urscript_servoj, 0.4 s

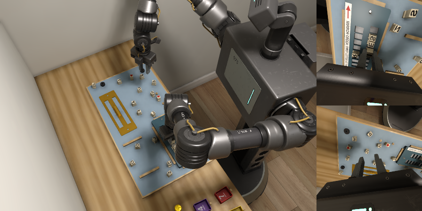R joints -45 138 38 129 -56 14 131, 421 -330 992, 0 0 -100, -58 81 0, 31. L joints 101 -1 -111 110 -67 3 118, 411 12 889, 0 0 -100, 99 15 0, 16. Torso joints 718. Base. Camera 655 539 2061, -18 -51 -84, -94 34 -1
servoj([-0.7902, 2.4126, 0.6627, 2.2446, -0.9778, 0.2410, 2.2803]) # right
rq_move(184) # right
servoj([1.7665, -0.0151, -1.9397, 1.9201, -1.1607, 0.0595, 2.0644]) # left
rq_move(218) # left
set_torso([0.718])
set_base([0.000, 0.000, 0.0000])

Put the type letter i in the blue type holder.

servoj([1.7229, -0.0230, -1.9659, 1.8959, -1.1493, 0.0197, 2.0463]) # left
rq_move(255) # left
set_base([0.000, 0.000, -0.0006])
